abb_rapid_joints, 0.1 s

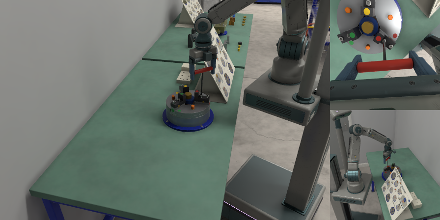R joints -102 27 -58 113 29 56 52, 305 362 1079, -2 0 -100, -38 -93 1, 95. Torso joints 596. Base. Camera -357 1366 1679, 56 -62 -55, -76 -65 -4
MoveAbsJ [-101.8,27.1,-57.9,113.1,28.8,56.0,52.0], vmax, fine, tool0;
g_MoveTo 95.1;
Set_torso [595.5];
Set_base [0.0,0.0,0.0];

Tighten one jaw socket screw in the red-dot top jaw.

MoveAbsJ [-105.5,30.1,-63.7,113.3,33.6,57.5,73.7], vmax, fine, tool0;
g_MoveTo 85.2;
Set_base [0.0,0.1,0.0];
